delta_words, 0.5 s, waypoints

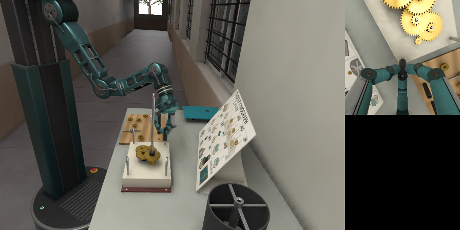R 0 461 795, 0 100 0, -61 0 79, 12, tips 0 -14 152, 13 7 152, -13 8 152. Base. Camera 586, 3 44 90, 100 -6 0

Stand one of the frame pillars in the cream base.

R down 24 tipaway 0 close 12t500508496i491494495m510493494 B500500501
